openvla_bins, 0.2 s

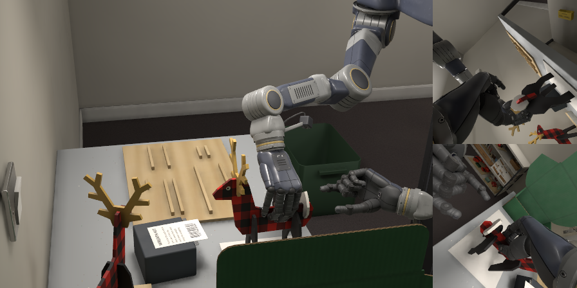R 136 149 1247, -11 89 43, 42 44 -79, 1, tips 15 37 124, 22 55 125, 4 53 126, -11 49 119, -28 49 109. L 252 118 1264, -97 8 -22, 23 48 -85, 43, tips 15 -7 124, 15 -86 125, 6 -43 74, -10 -40 66, -21 -39 59. Base. Camera 1662, 1 -89 -46

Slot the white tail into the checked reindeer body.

128 128 128 128 128 128 0 128 125 130 129 130 129 128 128 128 128 128 128 128 128 128 129 128 129 128 128 128 114 128 128 128 128 128 128 128 128 128 128 128 128 128 128 128 128 128 128
